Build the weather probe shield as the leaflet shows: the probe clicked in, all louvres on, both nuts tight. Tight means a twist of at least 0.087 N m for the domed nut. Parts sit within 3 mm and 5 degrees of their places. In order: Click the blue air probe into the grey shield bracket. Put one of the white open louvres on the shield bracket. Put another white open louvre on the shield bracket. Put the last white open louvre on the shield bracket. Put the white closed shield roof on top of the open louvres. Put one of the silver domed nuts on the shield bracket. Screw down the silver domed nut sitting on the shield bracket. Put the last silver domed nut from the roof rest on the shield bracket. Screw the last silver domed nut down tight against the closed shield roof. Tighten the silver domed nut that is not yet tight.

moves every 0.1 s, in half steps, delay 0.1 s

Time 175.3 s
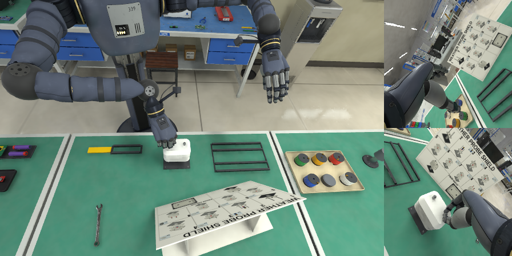C554 R491653343500600500555500417000t514537625i517557626m506545570r490542562l479540556e400586345 L577605369527590467516530594092t515506624i521399625m504400626r488399622l473403606e572567487

Rt502495500i498503500
Rt501495500i499504500
Rt497497500i503502500
Rt492500500i507500500
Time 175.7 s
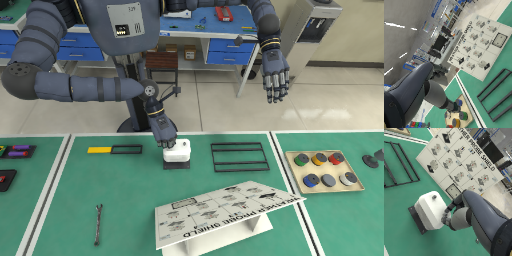C554 R491653343500600500555500417004t516533625i515559626m506545570r490542562l479540556e400586345 L577605369527590467516530594092t515506624i521399625m504400626r488399622l473403606e572567487

Rt490504500i510496500
R500500500t491506500i508495500
Rt497507500i503494499
Rt504508499i497492498
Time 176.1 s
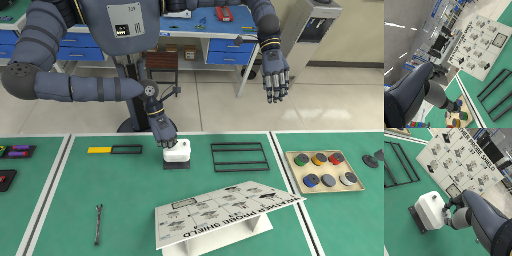C554 R491653343500600500555500417001t505535625i526557627m506545570r490542562l479540556e400586345 L577605369527590467516530594092t515506624i521399625m504400626r488399622l473403606e572567487

Rt509509498i495490497
Rt509505499i496493498
Ri497494498
hold
